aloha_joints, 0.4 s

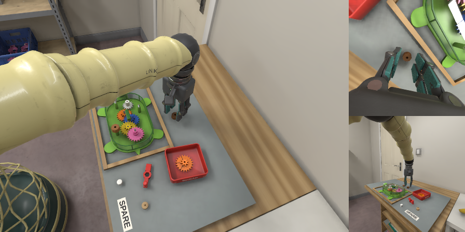R joints 127 22 35 76 -44 -68 3, 898 -216 60, 1 0 -100, -41 91 0, 38. Torso joints 462. Camera 668 -559 594, 32 49 -81, 88 -48 6
[2.220, 0.390, 0.615, 1.320, -0.772, -1.193, 0.050, 0.34, 0.462]

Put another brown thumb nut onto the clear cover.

[2.212, 0.387, 0.609, 1.323, -0.773, -1.178, 0.056, 0.34, 0.462]
